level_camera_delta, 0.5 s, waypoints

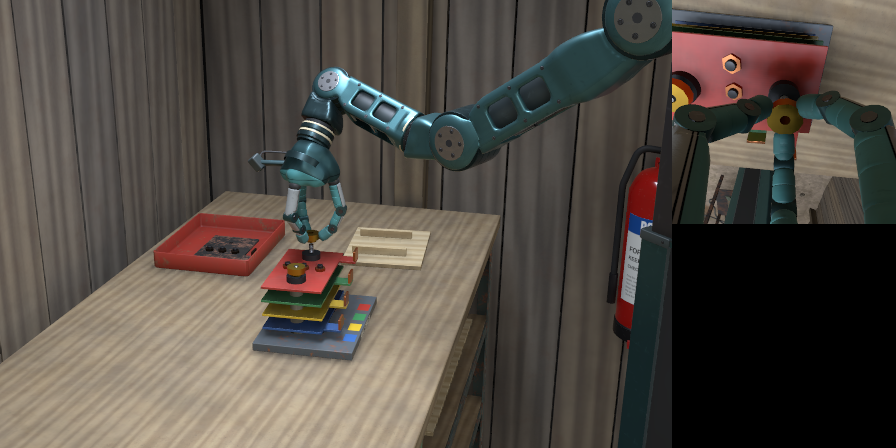R -46 551 1482, -1 100 0, 61 0 79, 23, tips 0 -19 152, 17 10 152, -18 10 151. Base. Camera 1555, 0 34 94, 100 0 0

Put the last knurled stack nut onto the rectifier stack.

R499511499500500499486t500510496i487492493m511494495 B500500500
